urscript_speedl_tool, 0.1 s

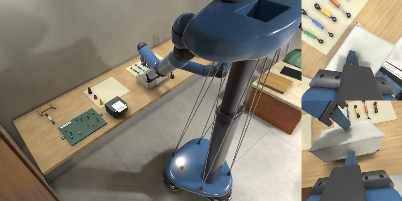R 29 1053 1384, -41 77 49, 76 -1 65, 0. L -49 1053 1466, 22 94 25, 93 -12 -36, 0. Base. Camera 2049, -3 70 71, 100 4 0

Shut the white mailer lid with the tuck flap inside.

speedl(in_tool([0.003, 0.004, 0.033, 0.03, -0.10, -0.02]), a=5) # right
rq_move(255) # right
speedl(in_tool([0.010, -0.026, 0.011, 0.01, 0.01, -0.03]), a=5) # left
rq_move(255) # left
set_base([0.000, 0.000, 0.00])
